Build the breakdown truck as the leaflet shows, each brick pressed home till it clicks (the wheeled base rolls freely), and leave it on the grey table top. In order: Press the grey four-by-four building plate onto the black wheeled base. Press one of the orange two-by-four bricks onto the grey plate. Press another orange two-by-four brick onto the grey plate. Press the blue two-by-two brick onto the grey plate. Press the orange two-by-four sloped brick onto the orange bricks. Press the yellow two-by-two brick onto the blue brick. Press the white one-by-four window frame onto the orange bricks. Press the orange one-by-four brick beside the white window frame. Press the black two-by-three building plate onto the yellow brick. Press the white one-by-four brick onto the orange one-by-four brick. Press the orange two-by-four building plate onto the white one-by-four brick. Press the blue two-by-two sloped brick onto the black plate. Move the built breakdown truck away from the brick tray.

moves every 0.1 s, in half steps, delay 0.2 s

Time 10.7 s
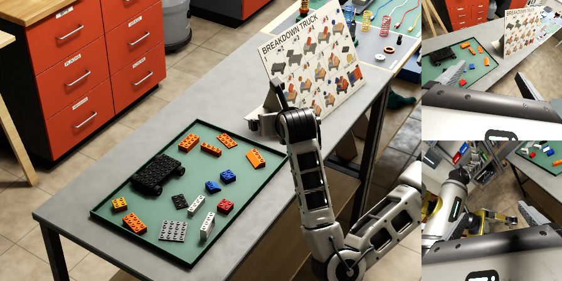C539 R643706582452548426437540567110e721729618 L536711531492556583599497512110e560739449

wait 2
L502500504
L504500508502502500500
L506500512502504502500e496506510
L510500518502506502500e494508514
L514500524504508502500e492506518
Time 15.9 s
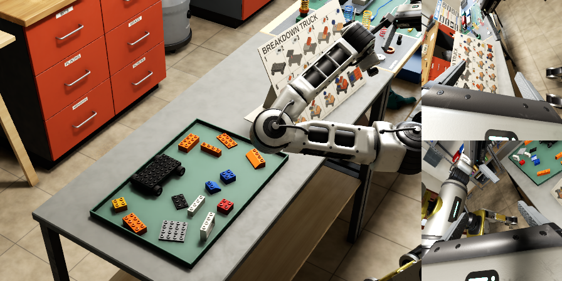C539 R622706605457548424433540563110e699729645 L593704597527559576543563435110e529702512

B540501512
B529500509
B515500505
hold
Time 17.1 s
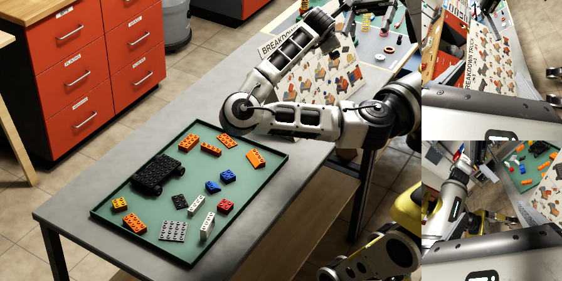C539 R602706624461548421430540559110e676729668 L574704615523559577547563438110e515703526

L407518443486446490500
L403524439488444490500
L405526435490444490495
L407528433490444488500
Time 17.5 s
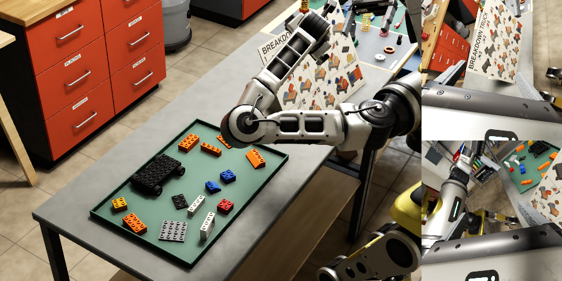C539 R602706624461548421430540559110e676729668 L557706605501565576568555452110e516703513

L409530431490442486494
L413532429492444486500
L415534429494444486495
L417534427496444486500
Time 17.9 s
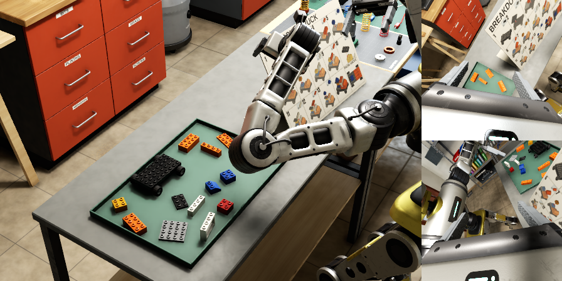C539 R602706624461548421430540559110e676729668 L537712590477571566588545483099e521706497

L419536425498446484495
L423538425500446484500
L425540425500446486495e539510454
L427542423502448486500e540510458
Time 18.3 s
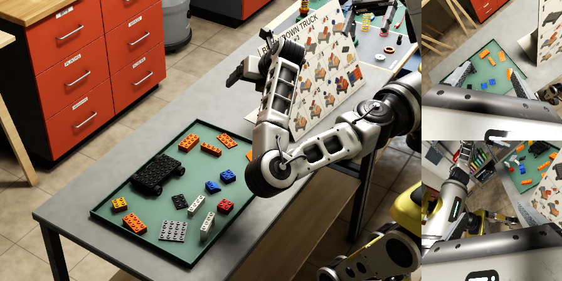C539 R602706624461548421430540559110e676729668 L518720574461577551592534520089e530709482

L429544421504448486496e542506460
L433546421506448486500e540502464
L437550423506450488500
L439554425506450488500
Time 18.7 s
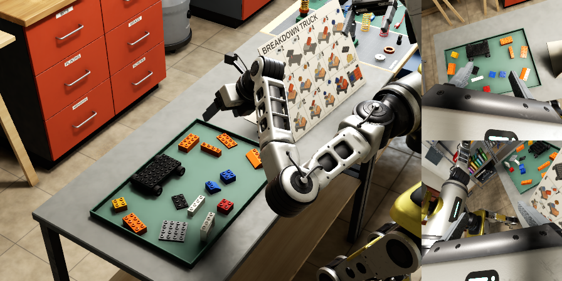C539 R602706624461548421430540559110e676729669 L502729557453581534580523556080e539711472

L441556425508452490500
L443560425508454492500
L447564427508454492497e520502486
L451570433510458492500
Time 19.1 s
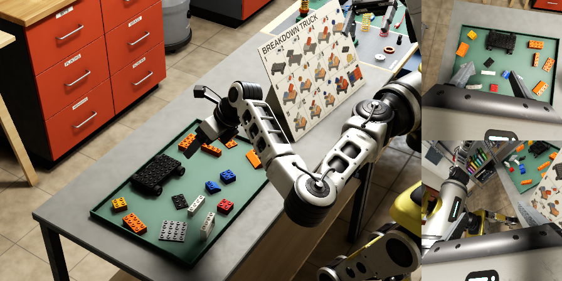C539 R602706624461548421430540559110e677729668 L489741540450584520555513583080e547711466

L455576437510462494500
L463584444508468496500
L472588456506474498500
L484584472504482498500e492504504
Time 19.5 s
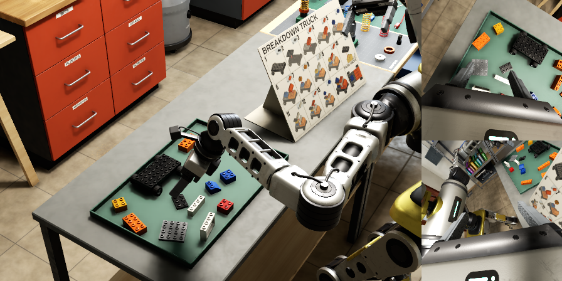C539 R602706624461548421430540559110e676729668 L478757525450586510526504596077e551710464

L492570486e488510506
L496542496500498500500
L500518500
hold
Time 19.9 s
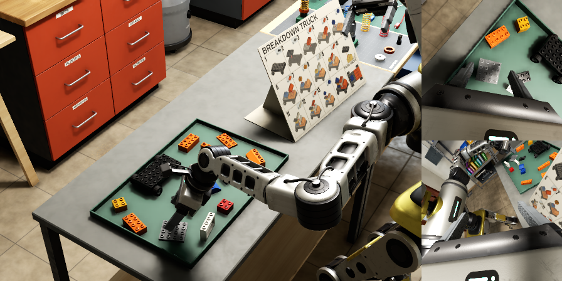C539 R602706624461548421430540559110e676729668 L473775518451587506513500599077e550711464

hold
hold
L500522498
L498542496500502500500
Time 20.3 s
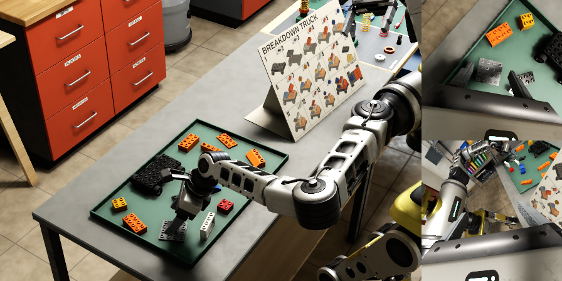C539 R602706624461548421430540559110e676729668 L473777518451587506512500599077e549711465

L498542498
L500528500
L502514500
hold
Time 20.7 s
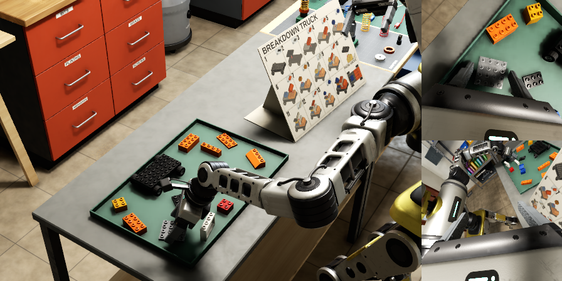C539 R602706624461548421430540559110e677729668 L473784517451587506513500599077e548711466

hold
L500500500500500500473
hold
hold
